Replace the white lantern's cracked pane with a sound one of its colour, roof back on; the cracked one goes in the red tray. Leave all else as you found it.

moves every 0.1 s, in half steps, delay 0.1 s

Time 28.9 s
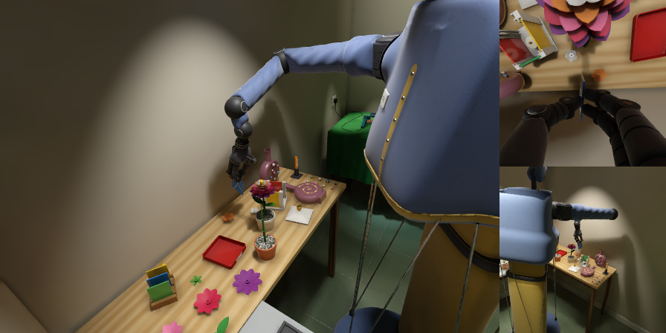C529 R468657514476595521438502422000t500489676i515509677m485509678e538546590

R440520404532434497500e394514403
R448522403534436495500e394504395
R457522408532442495500e402484392
R465520418528448496500e421482397
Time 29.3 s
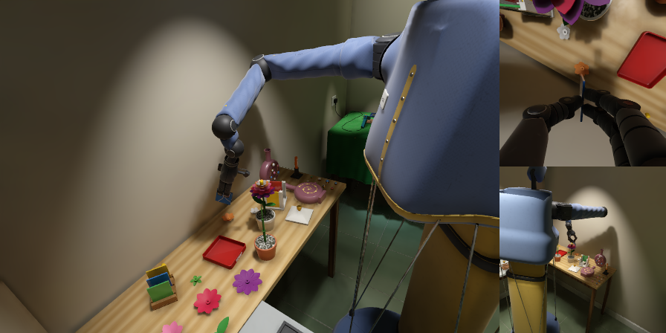C529 R454662494467590529483525405000t500489676i515509677m485509678e513548568

R473524417529450493500e427498396
R476532413533448493500e429516382
R484534409533448491500e434510375
R492534412533452491500e438498366
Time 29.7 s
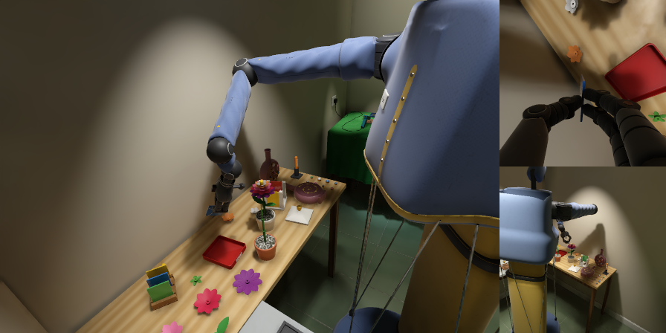C529 R447669476460584536522547414000t500489676i515509677m485509678e494546542

R501536417533454491500e446496361
R515542417531460489500e454504363
R526546419527466490500e464508362
R534544432519476493500e473498367
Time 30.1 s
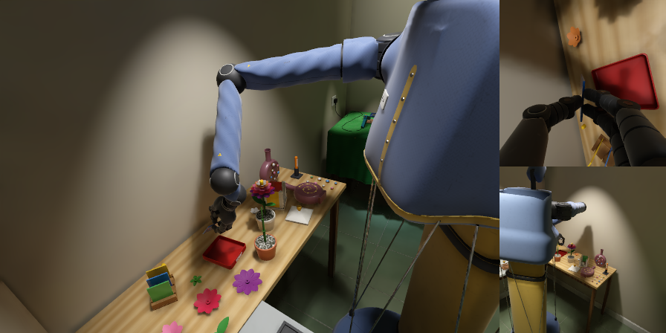C529 R447678458454579541551561439000t500489676i515509677m485509678e482546511

R538538447510488496500e482488385
R527530467504496499500e491492418
R514520486e497496454
R507512495t500526486m500476488e499502484
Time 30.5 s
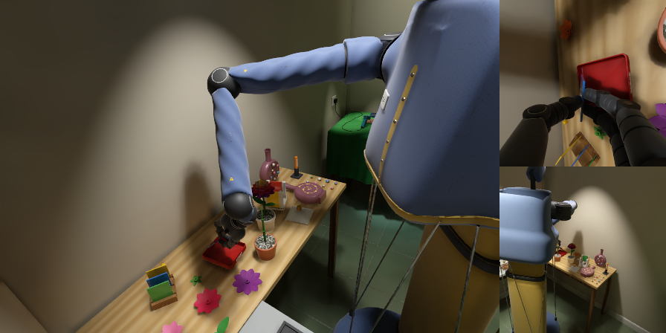C529 R453687449452576543557565449000t500489676i515509677m485509678e477544485

Re500502500
hold
R502496498
R502498498
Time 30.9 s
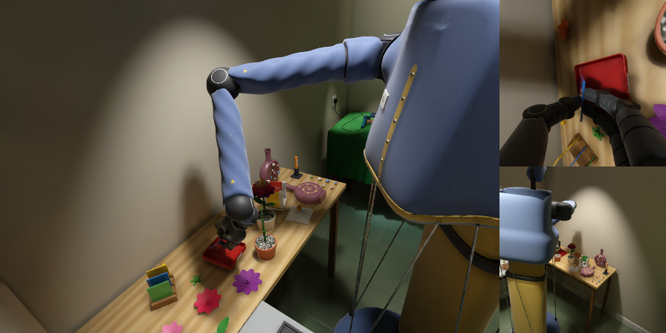C529 R453688449452577543557564449000t500489676i515509677m485509678e477544483

R502512500500498500500
R502528500
R502538502
R504542501502500502500t500522489i500483492m500481491
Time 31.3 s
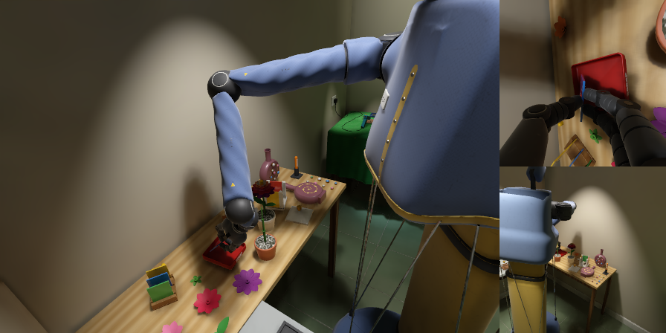C529 R453692449452577542558564449000t500489676i515509677m485509678e477547483

R511536494t500508496i500493497m500492497
R514524486t500499500i500501500m500501500
R516520485t500498500i500502500m500502500
R516520487t500501500i500500499m500500499
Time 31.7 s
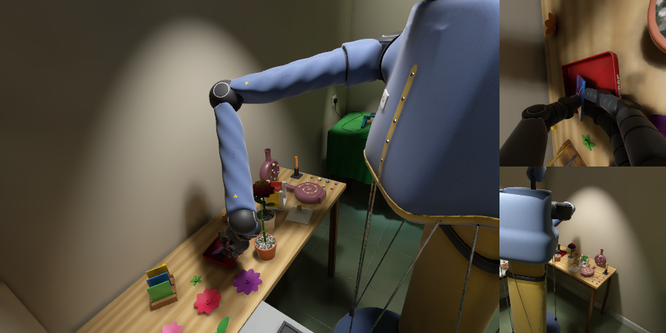C529 R455700448452576543557565450001t500488676i515511678m485511679e478554480

R516510487t500499499i500500499m500500499
R516498487t500495500i500504500m500505499e500502488
R518490485t500494500i500505500m500506499e498494488
R518484483t500495501e498494490
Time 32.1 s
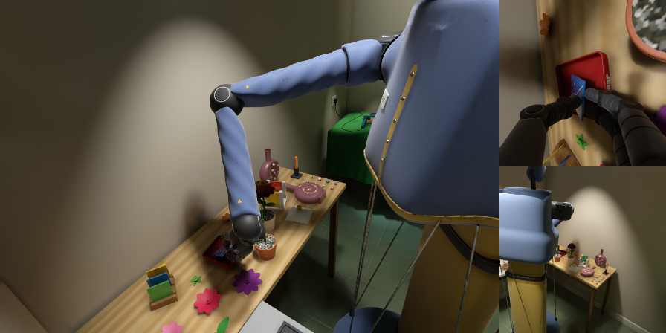C529 R458702445451576543557565450007t500485676i515514677m485514678e478557477

R516482485t500498500m500502500e498488486
R511482490e497478480
R507488493t500501500e498484486
Re499494496
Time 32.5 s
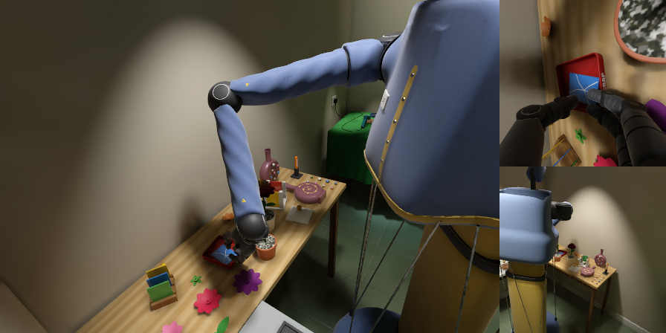C529 R461699443451576543557565450013t500481676i515517678m485517678e478554473

hold
hold
R500480498t500501500i500498500m500498500
R495462495t500503499m500498499e493456497
